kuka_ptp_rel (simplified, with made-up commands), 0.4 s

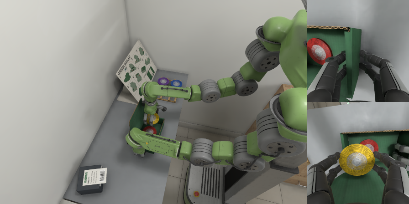R joints -18 7 54 42 47 -130 -21, 548 -47 109, -1 -1 -100, 7 100 -1, 77, tips 18 -49 147, 18 44 147, -18 44 147, -18 -49 147. L joints -2 8 39 44 50 -111 -54, 559 122 17, 0 -24 -97, 4 97 -24, 4, tips 18 9 146, 18 -11 146, -18 -11 147, -18 9 145. Torso joints 758. Base. Camera 366 562 1016, 17 -62 -77, -97 -26 -1

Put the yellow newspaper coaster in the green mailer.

R: PTP_REL {A1 -3.80, A2 6.48, A3 -11.38, A4 -2.94, A5 -7.54, A6 12.50, A7 -4.17}
R: GRIP(62.7)
L: GRIP(0.0)
